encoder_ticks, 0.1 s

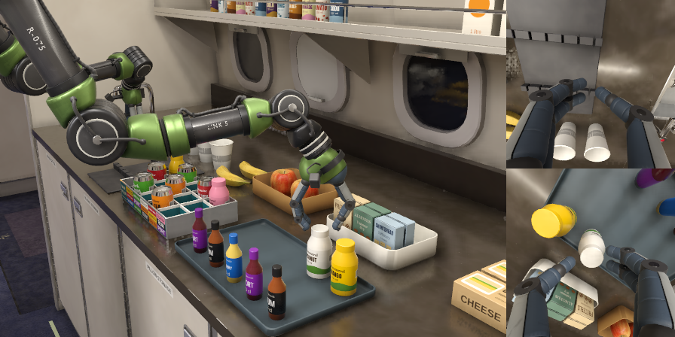R joints 27 17 82 -18 -63 -151, 561 -504 122, 0 0 -100, -59 81 0, 43, tips 0 -31 145, 12 29 146, -12 29 146. L joints 9 27 68 -38 -82 -107, 637 373 127, 0 0 -100, 16 99 0, 12, tips 0 15 145, 12 -14 147, -12 -14 146. Torso joints 836. Base. Camera -191 -1174 579, 62 72 -32, 76 -65 -1
2361,2242,2981,1838,1331,335,43,0,-31,145,12,29,146,-12,29,146,2146,2355,2818,1614,1112,833,12,0,15,145,12,-14,147,-12,-14,146,836,0,0,2048

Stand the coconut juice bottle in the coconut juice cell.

2360,2241,2952,1832,1360,347,43,0,-30,145,12,29,146,-12,29,146,2146,2355,2819,1614,1112,832,12,0,15,145,12,-14,146,-12,-14,146,836,0,0,2048
